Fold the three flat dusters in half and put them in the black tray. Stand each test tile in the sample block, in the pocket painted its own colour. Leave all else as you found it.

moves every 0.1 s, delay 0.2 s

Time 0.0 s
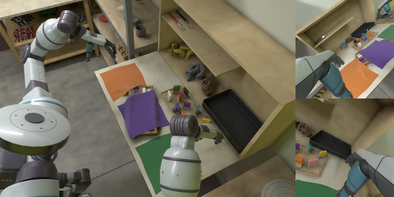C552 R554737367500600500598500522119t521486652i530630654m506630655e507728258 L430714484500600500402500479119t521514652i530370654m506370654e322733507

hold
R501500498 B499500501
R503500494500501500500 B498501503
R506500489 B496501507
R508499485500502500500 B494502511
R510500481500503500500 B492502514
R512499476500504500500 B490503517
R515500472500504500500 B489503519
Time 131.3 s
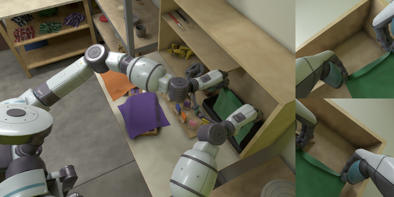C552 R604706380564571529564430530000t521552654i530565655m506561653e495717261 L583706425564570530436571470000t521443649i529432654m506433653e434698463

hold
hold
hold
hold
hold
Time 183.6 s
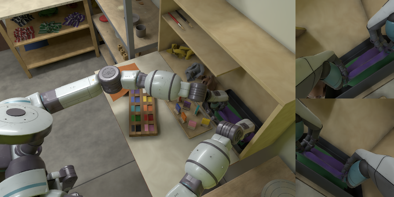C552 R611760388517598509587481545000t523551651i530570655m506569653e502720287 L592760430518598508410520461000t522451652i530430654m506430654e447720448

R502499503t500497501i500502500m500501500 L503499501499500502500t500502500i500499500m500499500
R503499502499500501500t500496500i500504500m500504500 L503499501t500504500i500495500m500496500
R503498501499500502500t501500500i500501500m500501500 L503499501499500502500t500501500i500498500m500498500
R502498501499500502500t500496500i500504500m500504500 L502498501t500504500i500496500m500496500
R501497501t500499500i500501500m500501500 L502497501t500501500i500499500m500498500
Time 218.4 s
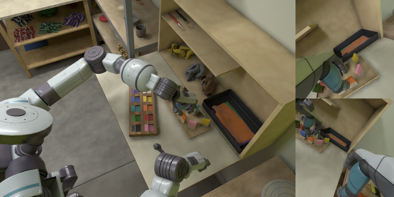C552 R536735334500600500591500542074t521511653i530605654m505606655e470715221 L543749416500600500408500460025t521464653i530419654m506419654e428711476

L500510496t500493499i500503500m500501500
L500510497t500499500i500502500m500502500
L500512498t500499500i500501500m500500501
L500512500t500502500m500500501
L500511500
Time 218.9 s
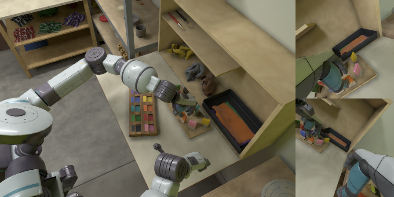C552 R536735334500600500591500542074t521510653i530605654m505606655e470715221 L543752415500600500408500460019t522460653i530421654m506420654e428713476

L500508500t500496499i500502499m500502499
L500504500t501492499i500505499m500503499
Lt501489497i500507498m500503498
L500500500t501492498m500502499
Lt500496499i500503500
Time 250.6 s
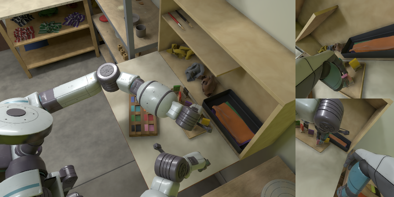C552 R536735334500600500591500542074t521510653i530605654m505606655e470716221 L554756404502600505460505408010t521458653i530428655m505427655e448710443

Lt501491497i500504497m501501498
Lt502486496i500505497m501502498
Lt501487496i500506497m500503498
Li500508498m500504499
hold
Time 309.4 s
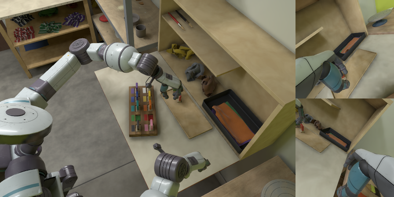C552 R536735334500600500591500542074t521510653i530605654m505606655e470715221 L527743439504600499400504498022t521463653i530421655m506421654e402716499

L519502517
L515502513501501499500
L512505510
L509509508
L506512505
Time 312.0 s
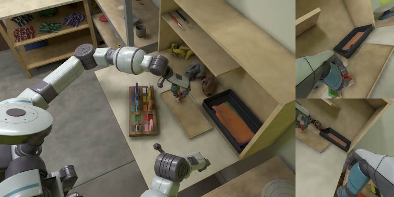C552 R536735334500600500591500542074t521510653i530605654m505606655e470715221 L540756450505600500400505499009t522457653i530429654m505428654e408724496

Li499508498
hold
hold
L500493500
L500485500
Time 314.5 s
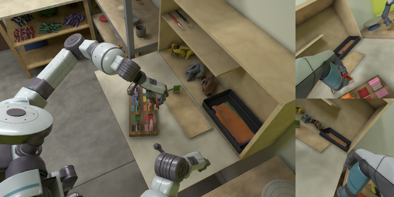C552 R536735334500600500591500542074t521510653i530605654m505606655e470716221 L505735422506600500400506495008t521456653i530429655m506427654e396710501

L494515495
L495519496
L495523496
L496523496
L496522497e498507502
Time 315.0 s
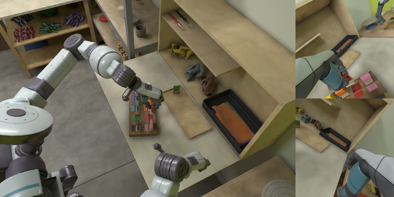C552 R536735334500600500591500542074t521510653i530605654m505606655e470716221 L500740418505600500400505494008t521456653i530429655m506427654e396712502

L497517497
L498509499
L499504499t502489497i500508497
hold
hold
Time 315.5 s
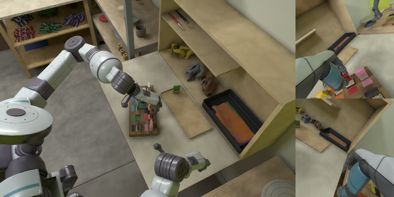C552 R536735334500600500591500542074t521510653i530605654m505606655e470715221 L498749417505600500400505494008t521456653i530429655m506427654e395716503

L500500500500499500500
L500501500500498500500
L500501499500498500500
L500501499500498500500
L500502500
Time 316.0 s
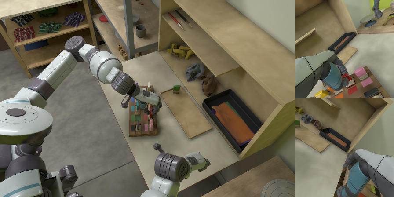C552 R536735334500600500591500542074t521510653i530605654m505606655e470715221 L498749417505600500400505493008t522456653i530429655m506427654e395716503

L500503500
L500503500
L500503500
L500504500
L500504500
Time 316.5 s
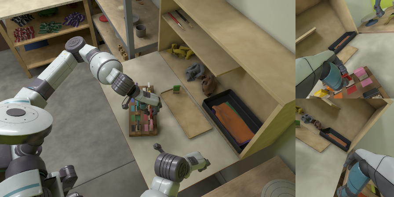C552 R536735334500600500591500542074t521510653i530605654m505606655e470715221 L498751417505600500401505491008t522456653i530429655m506427654e396716503

L500505500
L501506500
hold
hold
hold
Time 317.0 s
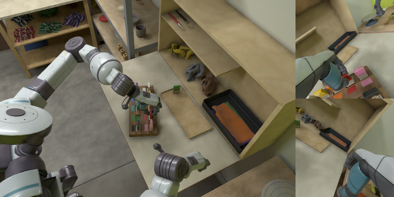C552 R536735334500600500591500542074t521510653i530605654m505606655e470715221 L498751417505600500401505491007t521456653i530429654m506427654e396717503

L500502499
L500500499
L500498499
L500497499t504489497
L500497499501499500500
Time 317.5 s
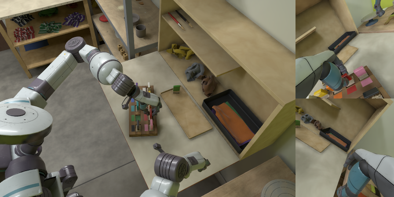C552 R536735334500600500591500542074t521510653i530605654m505606655e470715221 L498751417505600500401505491007t521456653i530429654m506427654e396717503

L500497500502499500500
L500498500503499500500
L500499500503499500500
hold
L500499500501499500500
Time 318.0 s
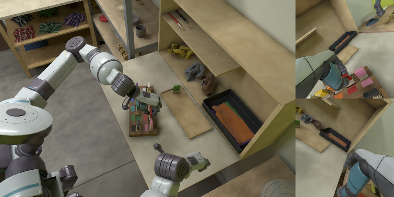C552 R536735334500600500591500542074t521510653i530605654m505606655e470715221 L498750417505600503401505490008t522456653i530429654m506427654e397715502

hold
hold
hold
L500500501500501500500
L499500501500502500500
L499500502500502500500
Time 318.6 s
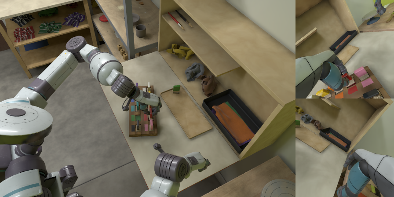C552 R536735334500600500591500542074t521510653i530605654m505606655e470715221 L498750417505600505401505489008t522456653i530429654m506427654e398715501

L499500501500502500500
L500501501
L500502500
L500503500
L500503500
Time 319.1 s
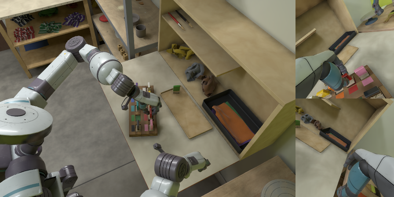C552 R536735334500600500591500542074t521510653i530605654m505606655e470715221 L498750418505600505400505492008t522456653i530429654m506427654e397715502

L500504500
L500504500
L500504500
L500503500
hold
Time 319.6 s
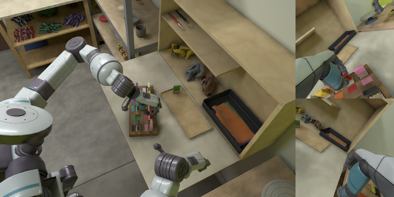C552 R536735334500600500591500542074t521510653i530605654m505606655e470715221 L498752418505600505400505492008t522456653i530429654m506427654e397716502

hold
hold
L500500500t501494499i500504499m500502500
Lt500501500i500501500m500501500
Li500499500m500499500
hold
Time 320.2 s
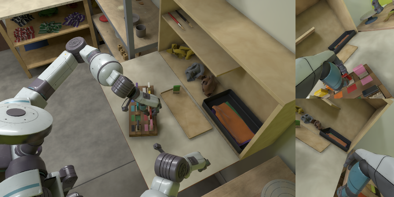C552 R536735334500600500591500542074t521510653i530605654m505606655e470715221 L498753418505600505400505492008t522457653i530429655m506427655e397717502

Lt500500499i500499500m500498500
Lt500501500i500499500m500498500
Lt500505500i500494500m500495500
Lt500506500i500493500m500495500
hold
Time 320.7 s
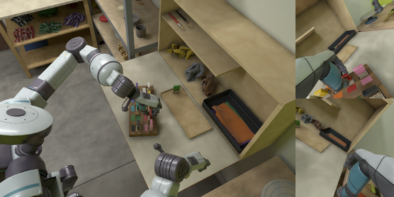C552 R536735334500600500591500542074t521510653i530605654m505606655e470715221 L498753418505600505400505492012t522459653i530427655m506425654e397717502

Lt500502500m500498500
hold
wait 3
L500494500e500494499
L500488500e500489498
L500482500
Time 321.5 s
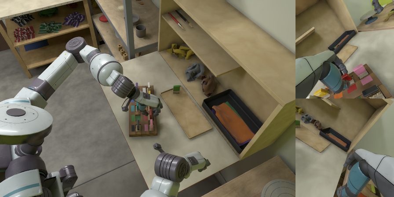C552 R536735334500600500591500542074t521510653i530605654m505606655e470715221 L498753418505600505400505492023t522464653i530420655m506420654e397717502

L500481501
L504480505
L509482511500499500500
L512489515500494500500
L513496516500488500500
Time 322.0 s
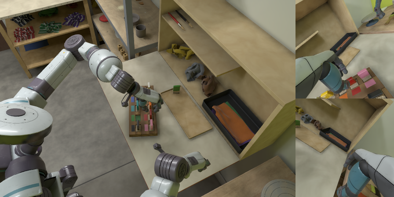C552 R536735334500600500591500542074t521510653i530605654m505606655e470715221 L499744419505600505400505492023t522464653i530420655m506420654e396712502

L513499516500484500500
L513500516500484499500e508494494
L514500516500484499500e508494494
L513500517500484499500e509494493
L514500518500483499500e510496493
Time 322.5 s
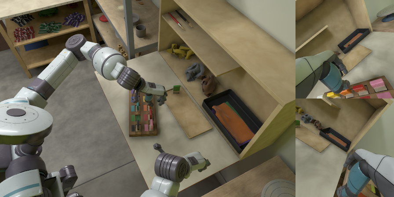C552 R536735334500600500591500542074t521510653i530605654m505606655e470716221 L505742427504600505405505471023t522464653i530420655m506420654e399710500

L514501518500484500500e511496492
L515501518500484500500e511495492
L515499518501484499500
L514501518501484499500
L514500517500484499500
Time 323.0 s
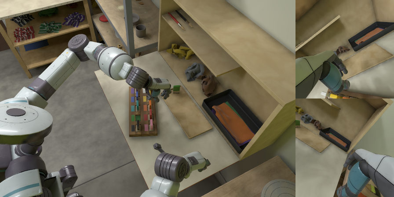C552 R536735334500600500591500542074t521510653i530605654m505606655e470715221 L513742436503600505417505445023t522464653i530420655m506420654e404708496

L515500518500484500500
L515500517500484500500
L514501517501484499500
L514501517501483499500e513496489
L513501517500484499500e513495489
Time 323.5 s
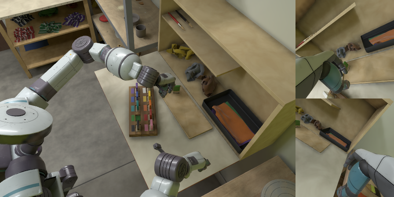C552 R536735334500600500591500542074t521510653i530605654m505606655e470715221 L520742445502600505435505424023t522464653i530420655m506420654e410707492

L513500517500484500500
L513501516500484500500
L513501516501484499500e514492485
L513501515501484499500e512484484
L511500514501484499500e509479484
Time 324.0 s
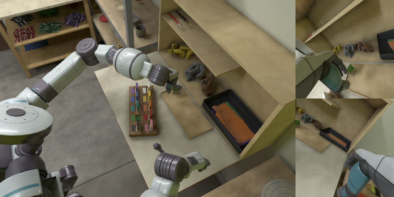C552 R536735334500600500591500542074t521510653i530605654m505606655e470715221 L527743453501600505459505409023t522464653i530420655m506420654e417706486

L510500513500484500500e511481482
L510501513500484499500e512488483
L510501512500484499500e514491482
L509502511500484500500e513488480
L508500510500484500500e514486478
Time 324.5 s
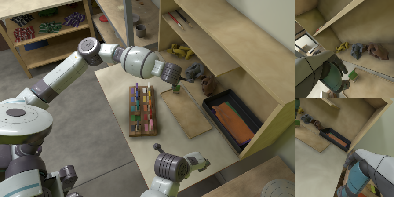C552 R536735334500600500591500542074t521510653i530605654m505606655e470715221 L532743460500600505486505401023t522464653i530420655m506420654e422698478

L507501508500485499500e512489480
L507505508500490499500e510495486
L506509508
L505512507
L504513505
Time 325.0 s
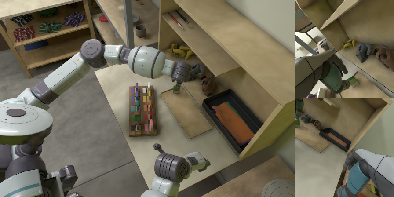C552 R536735334500600500591500542074t521510653i530605654m505606655e470716221 L536745465499600505509505401023t522464653i530420655m506420654e428694468

L502508503
hold
L500499500
hold
hold
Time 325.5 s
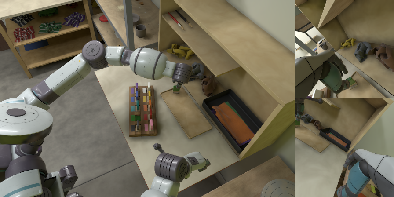C552 R536735334500600500591500542074t521510653i530605654m505606655e470715221 L537749466500600505509505401023t522464653i530420655m506420654e429696468

L501504500
L501507500
L501510500
L501510500
L500511500
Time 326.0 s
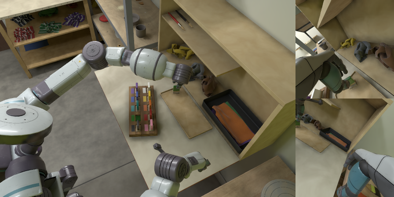C552 R536735334500600500591500542074t521510653i530605654m505606655e470715221 L538750466500600505509505401023t522464653i530420655m506420654e430697468

L500512499
L500511500
L500509500e502500499
Le499498500
hold
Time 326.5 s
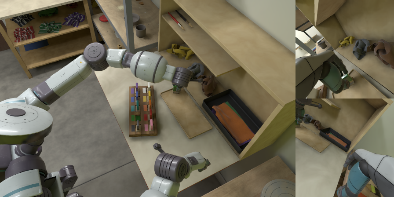C552 R536735334500600500591500542074t521510653i530605654m505606655e470715221 L538756466500600505509505401023t522464653i530420655m506420654e430700469

L500500500
Lt500498500i500503500m500502500
Lt500495500i500506500m500505500
Lt500495500
Lt500495500i500506500m500505500
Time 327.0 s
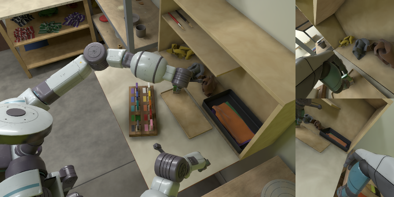C552 R536735334500600500591500542074t521510653i530605654m505606655e470715221 L538756466500600505509505401021t522463653i530422655m506421654e430699469

Lt499496500i500506500m500505500
Lt499496500i500506500m500505500
Lt499500500i500502500m500505500
Lt500496498i500504498m500501499
Lt501491497i499506497m500501498
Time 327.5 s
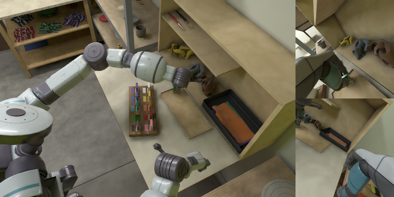C552 R536735334500600500591500542074t521510653i530605654m505606655e470715221 L538756466500600505509505401009t521458654i530429656m506428655e430699469

Lt502486496i499508497m500501498
Lm500503499
Lt501488497m500503499
Lt501489497
hold
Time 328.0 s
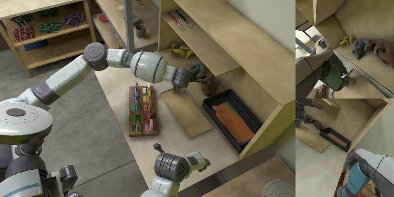C552 R536735334500600500591500542074t521510653i530605654m505606655e470715221 L538756466500600505509505401007t521457653i529430655m506428654e430699469

hold
L500493500
L500485500
L500477500
L499476499
L498473498
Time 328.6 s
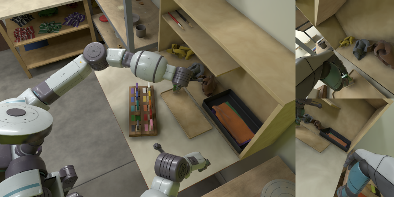C552 R536735334500600500591500542074t521510653i530605654m505606655e470715221 L538754466500600505509505401007t521457653i529430655m506428654e430698469

L497472497e497485496
L495474496e497483496
L493479494501501500500
L492486493500506500500
L491494492500511500500
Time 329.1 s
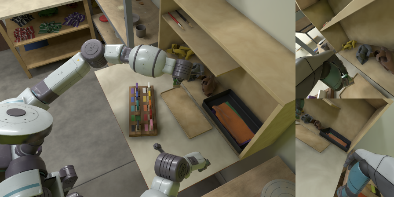C552 R536735334500600500591500542074t521510653i530605654m505606655e470715221 L537741465500600505509505401007t521457653i529430655m506428654e429692467

L489498492500515500500
L487498490500515500500
L486497488500515501500
L485498486499515501500
L484498485499516500500e479495518
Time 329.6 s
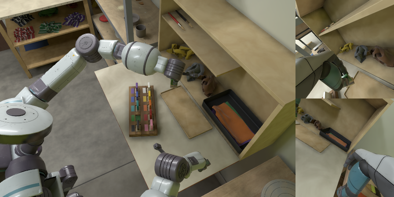C552 R536735334500600500591500542074t521510653i530605654m505606655e470715221 L532737461501600506491506401007t521457653i529430655m506428654e422689474

L482498485499516500500e479494517
L481498484500515500500e479495516
L481498483499515500500e481499516
L480499482499515501500e481499515
L480498483499515501500e479499516
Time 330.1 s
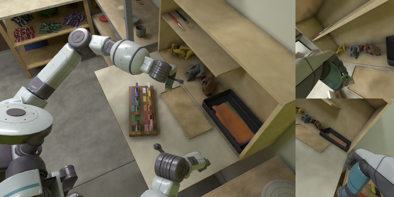C552 R536735334500600500591500542074t521510653i530605654m505606655e470715221 L523736454502600505465506407007t521457653i529430655m506428654e412686482

L479499482500515500500e481499514
L479498481500515500500e481500514
L478499481499515500500e481500513
L478499481499515501500
L478499481499515501500
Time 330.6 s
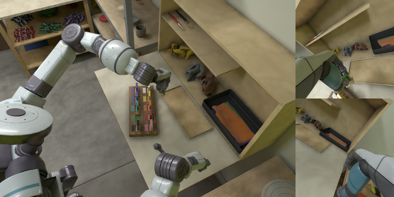C552 R536735334500600500591500542074t521510653i530605654m505606655e470715221 L513736445504600505441506419007t521457653i529430655m506428654e402686489

L479499481499516501500
L479499481499516500500e486513514
L479500483500515500500e488519515
L480500483500515501500
L481500484499515501500
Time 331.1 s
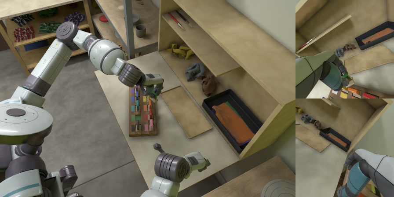C552 R536735334500600500591500542074t521510653i530605654m505606655e470715221 L502735435504600503422506438007t521457653i529430655m506428654e394688496

L482499483499515500500
L482499485499515500500
L483499485500516501500
L485500487500515501500
L487501488499515500500e488506507
